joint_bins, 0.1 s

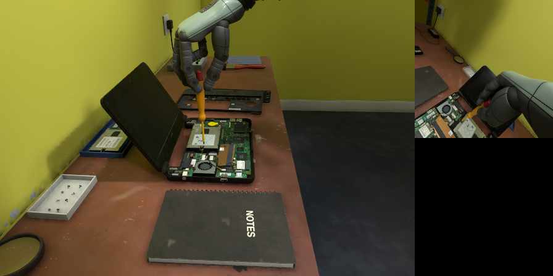R joints -54 7 91 33 -73 -56, 272 470 169, -2 6 -100, -30 95 7, 3, tips 19 45 148, 31 65 149, 8 69 150, -14 52 67. Torso joints 818. Camera -289 379 359, 86 13 -49, 13 -99 -4

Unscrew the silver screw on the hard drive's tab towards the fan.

123 122 135 114 140 155 0 128 128 128 128 128 128 128 128 128 128 128 128 128
